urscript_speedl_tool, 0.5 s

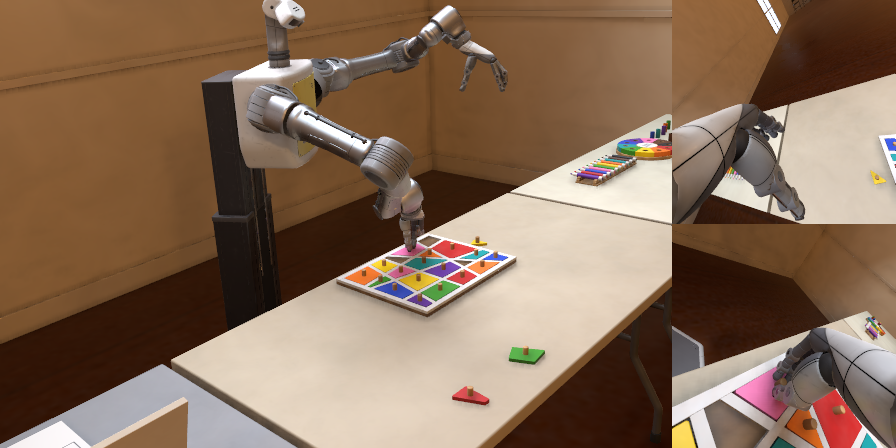R 172 855 2031, 0 100 0, 25 0 97, 6, tips 16 37 134, 26 58 135, 6 59 135, -11 45 67. L 431 415 2221, 0 100 0, -97 0 24, 104, tips 9 10 133, 25 -112 135, 7 -113 135, -11 -113 131. Base. Camera 892, -2 35 93, 100 7 0

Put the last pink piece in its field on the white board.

speedl(in_tool([0.000, 0.000, 0.000, 0.00, 0.00, 0.00]), a=5) # right
rq_move(187) # right
set_thumb([-0.001, -0.027, 0.000]) # right
set_index([0.001, 0.026, 0.001]) # right
set_middle([0.000, 0.026, 0.001]) # right
set_ring([0.000, -0.001, 0.004]) # right
speedl(in_tool([0.000, 0.000, 0.000, 0.00, 0.00, 0.00]), a=5) # left
rq_move(0) # left
set_thumb([0.000, 0.000, 0.000]) # left
set_index([0.000, 0.000, 0.000]) # left
set_middle([0.000, 0.000, 0.000]) # left
set_ring([0.000, 0.000, 0.000]) # left
set_base([0.000, 0.000, 0.000])
